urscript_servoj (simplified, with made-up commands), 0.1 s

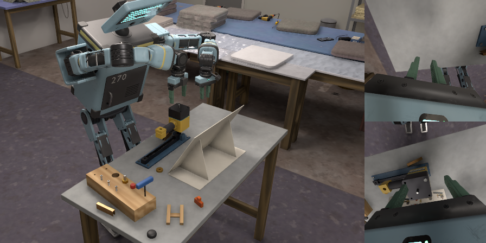R joints 133 -4 -105 91 -68 74 79, 392 99 223, 0 1 -100, -18 98 1, 93. L joints 96 76 -80 130 84 -88 45, 361 338 146, 1 0 -100, -16 -99 0, 29. Torso joints 451. Base. Camera 1638 -1111 1042, -62 62 -48, 70 71 2
right: servoj([2.3202, -0.0661, -1.8289, 1.5919, -1.1867, 1.2900, 1.3714])
right: rq_move(39)
left: servoj([1.6746, 1.3310, -1.3974, 2.2748, 1.4611, -1.5438, 0.7780])
left: rq_move(187)
set_torso([0.451])
set_base([0.000, 0.000, 0.0000])

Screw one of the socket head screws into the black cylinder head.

right: rq_move(132)
set_base([0.000, 0.000, 0.0001])
